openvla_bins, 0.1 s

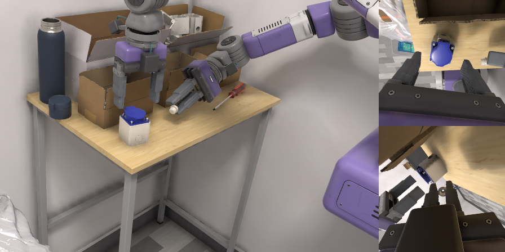R -33 -49 980, -66 63 -41, 44 76 47, 17. L -112 -59 888, -14 87 48, 82 -17 55, 75. Camera 493, 14 -87 -48

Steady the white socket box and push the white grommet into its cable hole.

127 129 127 125 127 129 0 128 128 128 128 128 128 203
